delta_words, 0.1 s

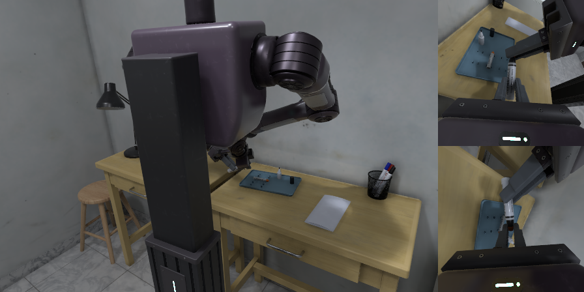R 87 557 1164, 28 75 60, 1 -63 78, 11. L 26 577 1190, 64 58 -51, -44 -26 -86, 17. Base. Camera 656, -3 37 93, 100 7 0

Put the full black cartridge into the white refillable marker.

R left 15 down 4 away 3 tipnear 3 cw 1 tipleft 2 close 11 L right 11 up 6 near 6 tipaway 3 ccw 1 tipright 3 close 17 B500500500
